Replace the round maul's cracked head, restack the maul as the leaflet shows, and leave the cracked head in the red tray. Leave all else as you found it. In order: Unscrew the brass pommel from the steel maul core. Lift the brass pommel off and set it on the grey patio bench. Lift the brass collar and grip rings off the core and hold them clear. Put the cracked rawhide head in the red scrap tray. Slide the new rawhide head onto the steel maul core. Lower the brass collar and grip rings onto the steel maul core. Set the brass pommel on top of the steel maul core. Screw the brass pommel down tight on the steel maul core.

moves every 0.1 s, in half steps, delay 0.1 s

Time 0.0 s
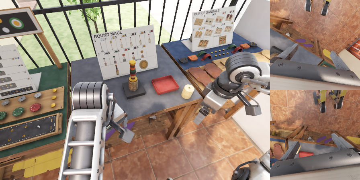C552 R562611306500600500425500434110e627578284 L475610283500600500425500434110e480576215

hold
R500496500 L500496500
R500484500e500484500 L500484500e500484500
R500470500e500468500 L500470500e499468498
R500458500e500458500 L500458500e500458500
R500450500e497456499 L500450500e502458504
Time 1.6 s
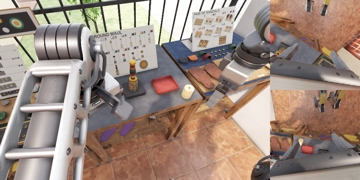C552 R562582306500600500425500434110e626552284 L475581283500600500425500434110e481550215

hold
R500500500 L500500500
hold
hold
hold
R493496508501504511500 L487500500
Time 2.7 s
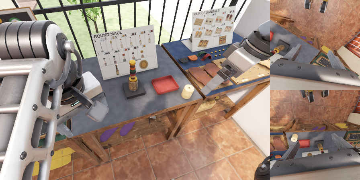C552 R557578314469595506420477444105e635556287 L463581282500600502424501435090e474549214

R463428577491534601500 L383532470498498501500
R470422574482530601495 L388534466498494501493
R477422570473522601500 L403534464498492501500e451534486
R480426568468516600500 L417530465498492501497e456532485
R482434562459510595500 L441522475500492500500e472522490
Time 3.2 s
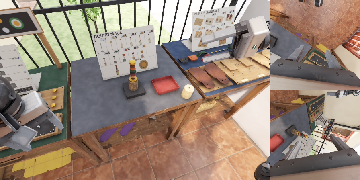C552 R548559334408535516462412472100e647586297 L434589274500600501426500433073e461558211

R485446556453502589495 L466514484500494500500
R488470552451498577500 L486506492
R490488549452498563500
R487502548454498553500e485536515
R477514545455496543500e470542525
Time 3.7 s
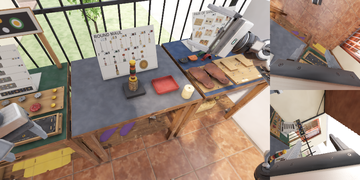C552 R544548349407468520535407514095e644606304 L425593270500600500429500430070e457561209

R464526538457492535500
R453532530455490531495
R425542518447484529500
R397548499445476528500
R384550479448474522500
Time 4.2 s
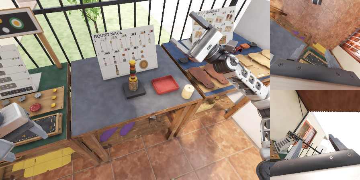C552 R532555358420450532559439553090e633618313 L425593270500600500429500430070e457561209

R382552464454474512495
R388554454462478502500
R392560448467480498500
R397562440472482495500
R401562431475480491495e430520509
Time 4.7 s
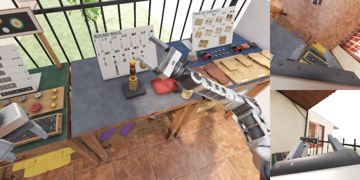C552 R501569348417455534548474583085e611625321 L425593270500600500429500430070e457561209

R405562422475480488500e430514506
R411562416479480486500
R419560410482478485500
R425560404484478484495
R431562399485478481500
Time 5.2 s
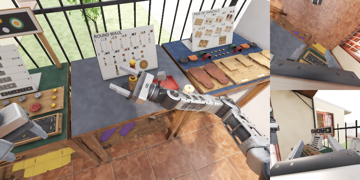C552 R476586327408471525529489595080e593628322 L425593270500600500429500430070e457561209

R437562393487478480500
R446562388489478481500
R453562389489478481496
R463558399492480481500e453504489
R473548412495482482500e460504490
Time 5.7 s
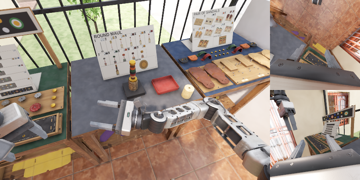C552 R459603298401490508508497600071e578628321 L425593270500600500429500430070e457561209

R484534438496486489500e473500492
R493520463499492494500e484496495
R498510483500496496500e495498498
Re497500499
hold
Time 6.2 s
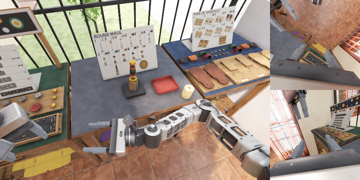C552 R455611283400500498498500600071e571629319 L425593270500600500429500430070e457561209

hold
hold
hold
B501500497
B505500488
B509500475
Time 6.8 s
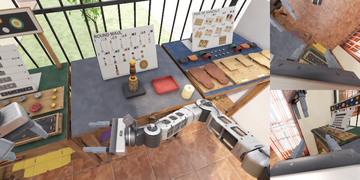C552 R455611284400500498498500600071e571629319 L426593271500600500428500430070e457561210

L500500504 B514500463
R502500504 B518499453
B522499443
B525498435
L501502502 B527498429
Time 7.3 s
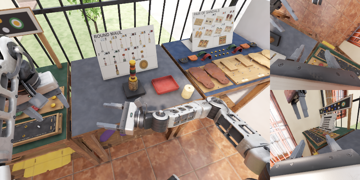C552 R465611308401500515515500599071e583629322 L433592300500600500418500443070e454561231

B528498425
L501500502 B529498423
B529498423
B528498425
L502500499500502500500 B527498429
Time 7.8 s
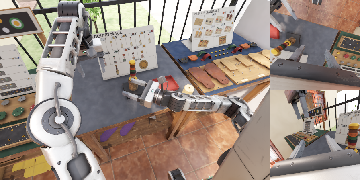C552 R489611343409500542542500591071e606629324 L457593345500600500405500469070e457561273

R502500499 B524498435
L500500500500500500500 B521499442
R499500498 B518499452
L497498499 B515500462
B510500474
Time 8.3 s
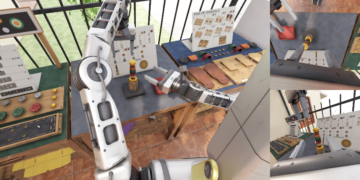C552 R514611365421500561561500579071e626629320 L483593374500600500400500491070e469561305

B505500486
R496498497 L497498495
hold
L497500499
hold
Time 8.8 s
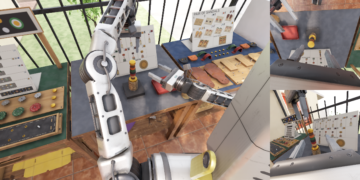C552 R518611367423500564564500577071e629629318 L488592377500600500400500494070e471561311

hold
R495512503 L510504506
R489528508500500500497 L521508514500500500491
R481552515 L538514525
R473568522 L546518530500500500482
R470574523 L538520525
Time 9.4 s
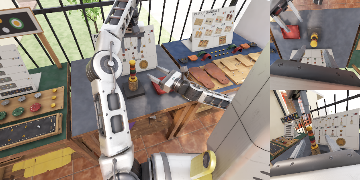C552 R516617369423500564564500577068e627633318 L492594380500600500400500494061e476563314

R470568523 L525520516
R469562522 L510518506
R473554522 L503516501
R480540518 L498510501
R486526512 L498506501
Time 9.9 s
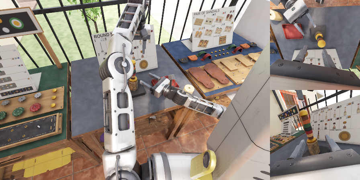C552 R509633375423500564564500577068e617645315 L498599384500600500400500495050e482567317

R492514507
R497506504
R498502501
hold
hold
